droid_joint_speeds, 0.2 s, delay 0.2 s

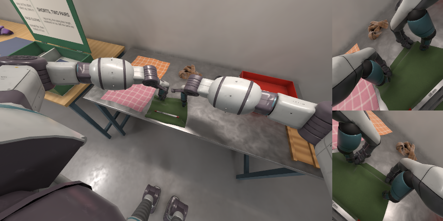R joints 89 21 -99 98 43 -66 70, 647 118 24, -14 -5 -99, 93 33 -15, 31, tips 21 32 153, 30 82 154, 6 84 154. L joints 75 61 -83 112 45 -58 53, 620 266 22, -18 3 -98, -97 14 18, 0, tips 17 -49 153, 30 -63 154, 6 -66 155. Torso joints 512. Base. Head 24 57. Camera 155 28 670, 49 22 -84, 41 -91 0

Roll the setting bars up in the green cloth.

[0.00, -0.01, 0.01, -0.06, 0.03, 0.02, -0.04, 0.72, 0.000, 0.000, 0.000, 0.000, 0.000, 0.000, 0.000, 0.000, 0.000, 0.01, -0.01, 0.01, -0.04, 0.03, 0.01, -0.03, 0.95, 0.007, 0.018, 0.001, 0.000, -0.019, -0.001, 0.000, -0.013, 0.002, 0.000, 0.000, 0.000, 0.00, 0.00, 0.00]
